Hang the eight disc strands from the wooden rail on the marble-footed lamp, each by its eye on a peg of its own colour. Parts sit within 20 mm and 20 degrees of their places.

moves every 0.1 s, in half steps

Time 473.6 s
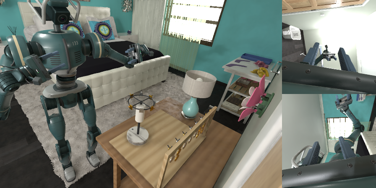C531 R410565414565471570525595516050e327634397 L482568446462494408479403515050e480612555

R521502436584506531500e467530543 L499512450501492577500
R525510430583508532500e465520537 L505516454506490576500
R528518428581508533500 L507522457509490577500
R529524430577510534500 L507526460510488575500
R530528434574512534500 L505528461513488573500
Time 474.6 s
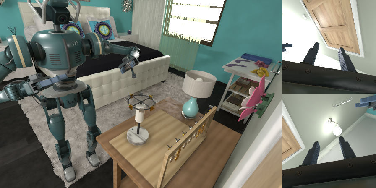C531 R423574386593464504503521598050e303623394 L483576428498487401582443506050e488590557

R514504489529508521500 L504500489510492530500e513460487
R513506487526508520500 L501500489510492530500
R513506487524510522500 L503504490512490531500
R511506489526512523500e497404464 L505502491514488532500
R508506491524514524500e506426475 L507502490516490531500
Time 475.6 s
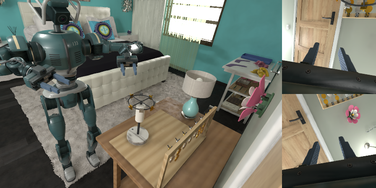C531 R425582377592526469536481591050e302578375 L487582424523533408597499523050e494578547

R460554468528530562500 L505546526549470543500
R444554470526530563500 L502548542553470540500
R432544474525528562500 L499540554553468532500
R421532480525526559500 L496532564551468526500
R422520487523524553500 L495520565547472522500
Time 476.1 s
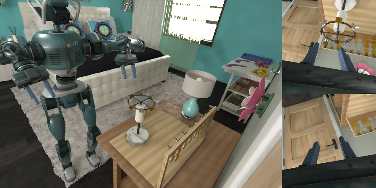C531 R407593370552577462567490574050e307569373 L487593438528578444584508553050e497572537

R431508495517520542500 L494510558539478515500
R443502498513516533500 L495506549533482510500e502472486
R457498500511512524500 L497502538525486506500
R474498500507506515500 L498498524512492503500
hold
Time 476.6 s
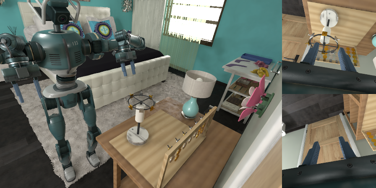C531 R395594370529590467576500565050e309565373 L487594448528590466576500565050e498567534

hold
R500500500
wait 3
B501502500
B503506500
B505510500
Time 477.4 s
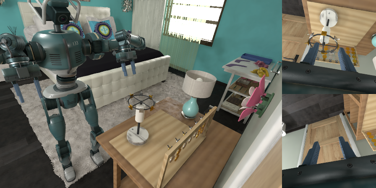C531 R396594370529590467576500565050e311565373 L488593448529590466576500565050e499567534

B506513500
B508517499
B509520499
B511523499
B512526500
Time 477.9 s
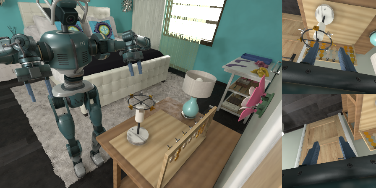C531 R407594373529590467576500565050e321565376 L498594451528590466576500564050e509567537

B514528500
B515531499
B516533499
B516535499
B517536499
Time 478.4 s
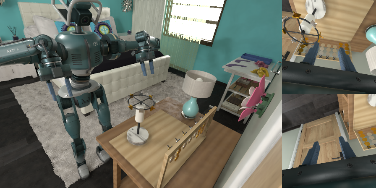C531 R425594378528590466576500565050e339565381 L517594455528590466577500564050e528567541

B517537499
B518538499
B518537499
B518538499
B518537499
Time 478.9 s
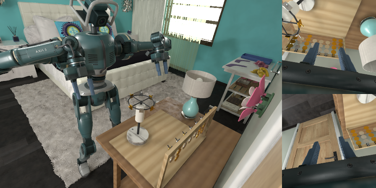C531 R447594384528590466576500565050e361565387 L539594461528590466577500564050e550567546

B518537499
B517536499
B516534500
B515532500
B514529499
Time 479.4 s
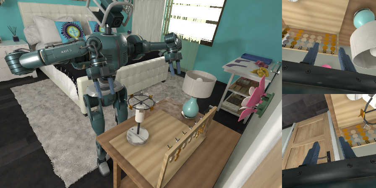C531 R468594389528590466576500565050e382565393 L560594466528590466577500564050e571567552

B513527499
B512525499
B510522500
B508519500
B507515500
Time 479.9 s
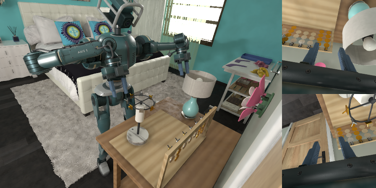C531 R481594393528590466577500564050e395565397 L574594469528590466577500564050e585567555

B506511499
B504507499
B502504500
hold
hold
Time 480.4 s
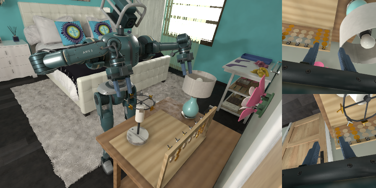C531 R485594393528590466577500564050e399565397 L578594470528590466577500564050e589567556

hold
hold
hold
hold
Le498486507
Le494470512
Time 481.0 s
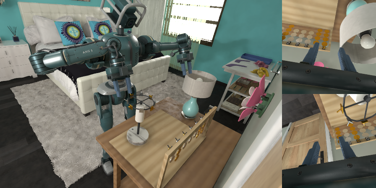C531 R485594393528590466577500564050e399565397 L577594470528590466577500564050e589566556

Le493466513
Le491466512
Le490466510
L499500498e491468512
Le490466510
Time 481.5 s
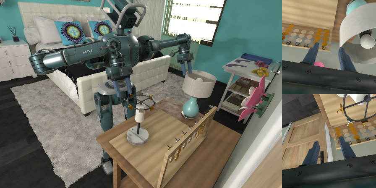C531 R485594393528590466577500564050e399565397 L577594470528590466577500564050e587557559

Le489466509
Le488466507
hold
L500498500e495488504
hold
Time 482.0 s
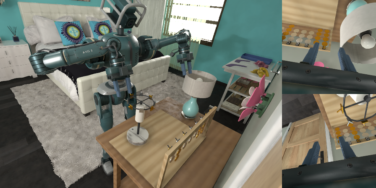C531 R485594393528590466577500564050e399565397 L577594470528590466577500564050e584550561

hold
hold
R522512496 L505510484
R544528491 L509518465
R565542486501498502500 L516528449501498502500
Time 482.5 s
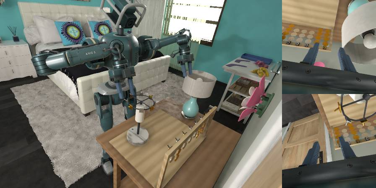C531 R490596392528590466577500564050e403566396 L578595467528590466577500564050e585549557

R578548483504496502500 L520538441502496503500
R589556482504496502500 L527546436504496502500
R598560480503496500500 L533554434502496503500e506502432
R601562480502496503500 L538560435502496503500
R604562481502496503500 L542564437502496503500
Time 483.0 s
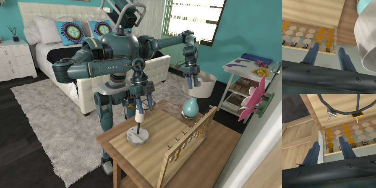C531 R514612387526592470574500567050e426571393 L586609449527592470574500567050e587549539

R604564481504494502500e596522509 L543568441502496503500
R601564480504494502500e593518516 L545570447502494503500
R598560480501496502500e594524523 L547568456502494503500e498520468
R591554480501496502500 L546566467502496503500e499534456
R581548483501496502500 L542560475504496502500
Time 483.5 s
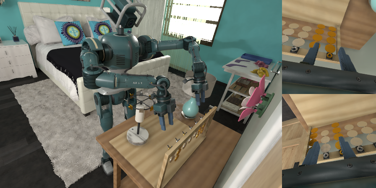C531 R541629381525594475571500570050e452578398 L598627436525593474571501570050e586558523

R567542486501496502500 L537554482
R548528491 L527534489500498500500
R529516495 L516520495
R513506497 L506508498
L502502499500500500500
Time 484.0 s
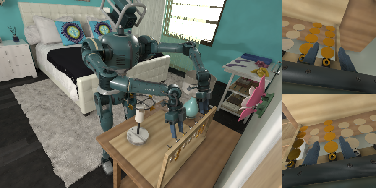C531 R553636379524594476570500571050e465581404 L604636433525594476570500571050e586564518

L500500500
hold
hold
hold
R513510487 L509508493
R524520476 L520516487
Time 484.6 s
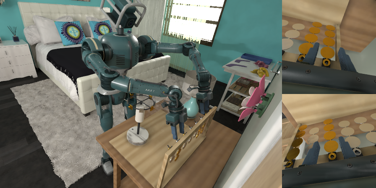C531 R554637377524594476570500571050e467582405 L605637432524594476570500571050e586565517

R526520478 L522518483
R519514483 L519514485
R511510489 L511508489
R507506492 L507506492
R505502496 L505504496
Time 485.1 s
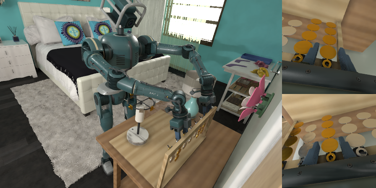C531 R558640373524594476570500571050e474584410 L609641428524594476570500571050e585568513

hold
hold
R500502500500500500487 L503498498500500500487
hold
hold
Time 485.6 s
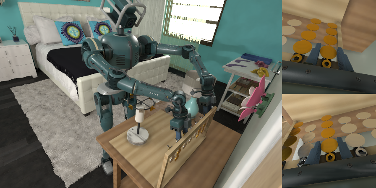C531 R558640373524594476570500571041e474584411 L609640429524594477570500572041e585568513

hold
hold
R498498501500500500494 L497496500499500498494
R495494504 L494492502
R489488509 L490488510
R483486513 L484486515e503480518
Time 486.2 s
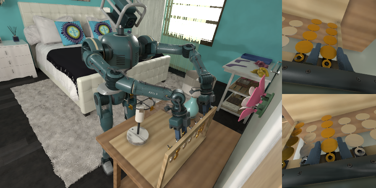C531 R557639374524594476570500571041e472583409 L608639430525594476570500572041e585567514

R479484519 L481484517
R481484517 L481484517
R489490511 L487490513
R496496505 L496498505
hold
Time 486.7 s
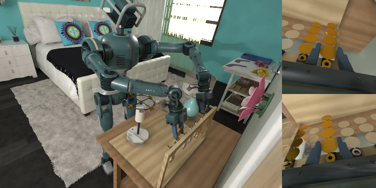C531 R553636378524594476570500571041e466582405 L605636433525594476570500572041e586564518

hold
R482494496500494500500e479492486 L481494502500508500500
R462486494500486500500e458488472 L460488503500516500500
R443482491502474499500e431494463 L444482506500526500500
R430484494503462500500e417494461 L429482507500536500500
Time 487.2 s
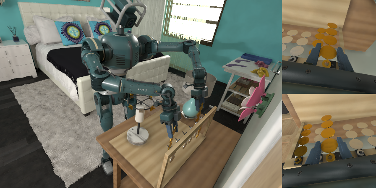C531 R544633376528594480559500581041e457581400 L595634434521594473580500560041e587561521

R416484496501452502500 L416486509498548501500
R406484499500444500500 L407486511500556500500
R398482503502440499500 L399484513500560500500e502488516
R394486506501438502500 L393484512500560500500e500486510
R396486512501440502500 L392486510500560500500e498492501
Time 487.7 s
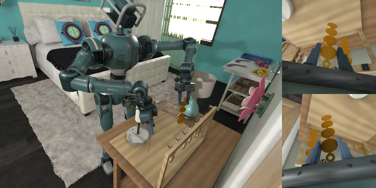C531 R517629377534594497508500600041e428580393 L568630438504594466599499510041e587559526

R396488519501440502500 L390488512501560502500e498496494
R402488527500440500500 L393488512501560502500e497494490
R410490534500440500500 L397488511500560500500
R423490544503440500500 L406488509500558500500
R435492553501440502500 L416490509500556500500
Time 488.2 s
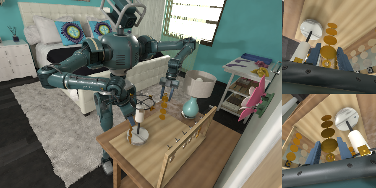C531 R493626387531594516454500589041e405580395 L540626441485594470589500455041e586558522

R450494556500448500500 L428494508500552500500
R463494554501456502500 L439494506498544501500
R479496541501470502500 L458494505500530503500
R489498529500482500500 L474498502501518502500
R497500515500492500500 L489500499500508500500
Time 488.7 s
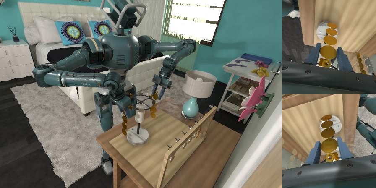C531 R486625399524594524429500570041e399580397 L528625443475594476571501430041e585560517

R498500504 L497500500
hold
R500500500
R501502502 L499500498e496494495
R510508513 L488508491e493494485
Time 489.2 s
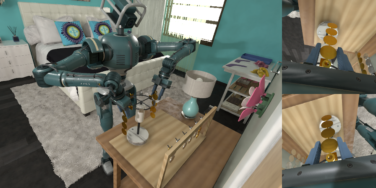C531 R486625399524594524429500570041e399580397 L527625443476594476571500430041e584559516

R517514525 L478514484500498500500
R518514524 L478516482
R516512518 L482514483
R514512515 L486512485
R513510513 L489510489
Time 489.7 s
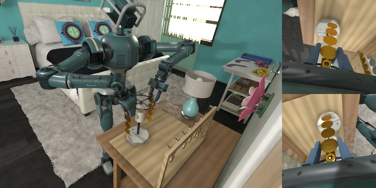C531 R491629405524594524429500570041e402581396 L522629438476594476572500430041e582560509

L494506492
R502502503
hold
hold
R499500498500500500510 L500498500500500500510
R499500498500500500509 L500500500500500500509
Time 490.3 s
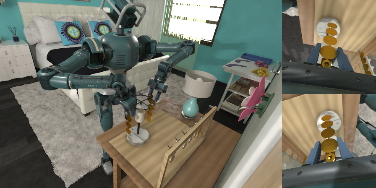C531 R491630406524594524429500570042e403582396 L522630437476594475572500430042e581561508

hold
hold
hold
R498498497 L502496503
R495494494 L506494508
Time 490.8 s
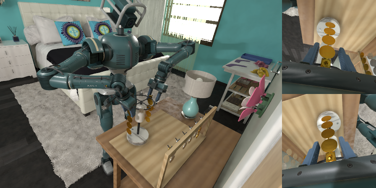C531 R491629405524594524429500570050e403582396 L522630438476594475572500430050e581560508

R489490489 L513490513
R484486482 L516486518
R479480476e481486505 L520482523
R476478473e481482505 L527480525
R489484466500506500500 L538482516500494500500e511490537
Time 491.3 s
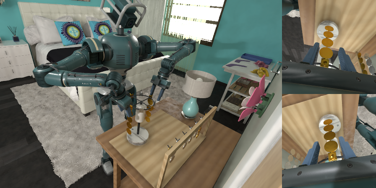C531 R486625400524594524429500570050e399579397 L527626443476594475572500430050e584559516

R508492458500514500500 L545488503500486500500
R526498452500524500500 L555494490500474500500
R539502449500536500500 L562500482500464500500
R552506450500548500500 L568504473502452499500
R562512450500556500500 L572506465502444499500e498492497
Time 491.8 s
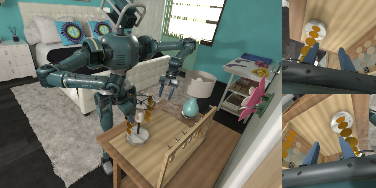C531 R494625387530594517451500587050e405579395 L542624440484594470588500453050e586558522

R572516452500560500500 L575510457500440500500e495492486
R580518456498560501500 L577514453500440500500e493498478
R585518462498560501500 L576516454500442500500e491500472
R587520466500562500500 L576518451500440500500e488502464
R588520470499560498500 L573518451500440500500e485506458
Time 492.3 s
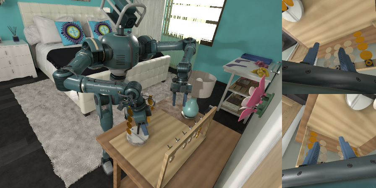C531 R515629375534594499507499600050e424580393 L563628427503594466600500509050e584558515

R586520474497560500500 L569520452500440500500e482508453
R581520478498560501500 L561522455500440500500
R574518481498558501500 L555522460500442500500
R565516486499552498500 L549522465500448500500
R554514488499544498500 L539522472500458500500
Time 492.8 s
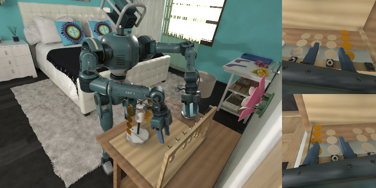C531 R536634369528594481557500582050e448581396 L579634414520594473581500559050e578562502

R538510493500530500500 L525518480499470498500
R523504497498518501500 L514512489499482498500
R510502497 L506506495500492500500
R503500500499502498500 L502502499500498500500
R500500500
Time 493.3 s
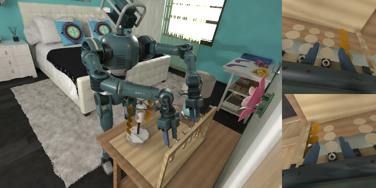C531 R542636368524594476570500571050e456582399 L583637411524594476570500571050e575565497

L500500500
R502502499 L504502499
R511508491 L513508490
R521516481 L519514483
R521518479 L521516481
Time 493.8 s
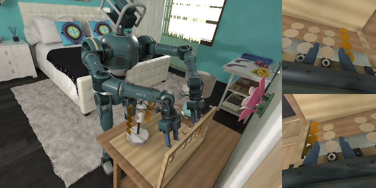C531 R544638366524594476570500572050e459583401 L586638409524594476570500571050e574567495

R518514481 L518514484
R513508487 L511508489
R508506494 L507506492
hold
R502502499
